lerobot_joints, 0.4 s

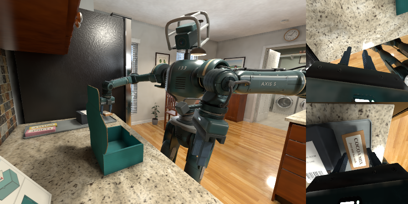R joints 65 76 -76 106 71 -84 106, 412 -434 972, 4 -17 -98, -97 -25 0, 57. L joints 61 90 -62 115 93 -81 -7, 370 403 1049, 9 -12 -99, -54 -84 5, 34. Torso joints 485. Base. Camera 672 625 1266, -54 -82 -19, -84 54 3
{"right_j1.pos": 64.6, "right_j2.pos": 76.4, "right_j3.pos": -76.0, "right_j4.pos": 105.8, "right_j5.pos": 71.4, "right_j6.pos": -84.0, "right_j7.pos": 106.3, "right_grip.pos": 52, "left_j1.pos": 60.7, "left_j2.pos": 89.8, "left_j3.pos": -61.6, "left_j4.pos": 115.4, "left_j5.pos": 93.1, "left_j6.pos": -81.4, "left_j7.pos": -7.0, "left_grip.pos": 31, "t1.pos": 484.9, "forward.pos": 0.0, "left.pos": 0.0, "turn_left.pos": 0.0}

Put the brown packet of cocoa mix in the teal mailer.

{"right_j1.pos": 73.5, "right_j2.pos": 72.8, "right_j3.pos": -78.0, "right_j4.pos": 117.3, "right_j5.pos": 74.7, "right_j6.pos": -92.4, "right_j7.pos": 111.6, "right_grip.pos": 49, "left_j1.pos": 61.0, "left_j2.pos": 89.8, "left_j3.pos": -61.3, "left_j4.pos": 115.4, "left_j5.pos": 93.4, "left_j6.pos": -82.0, "left_j7.pos": -7.0, "left_grip.pos": 31, "t1.pos": 481.5, "forward.pos": -0.1, "left.pos": 0.1, "turn_left.pos": 0.0}
